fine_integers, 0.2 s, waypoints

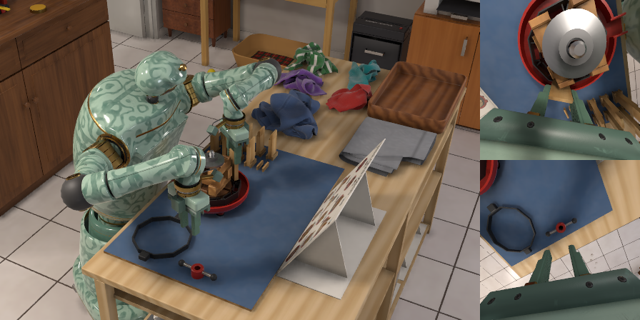R 536 -371 191, 0 1 -100, 95 -30 0, 34. L 455 29 143, 0 1 -100, -81 58 1, 36. Base. Camera 1235 -1454 1297, -37 73 -57, 89 46 1
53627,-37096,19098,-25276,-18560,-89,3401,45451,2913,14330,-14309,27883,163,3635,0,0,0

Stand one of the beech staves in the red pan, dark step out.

53628,-37101,19095,-25276,-18561,-91,3401,45521,2900,13771,-14301,27883,151,2619,16,2,-1
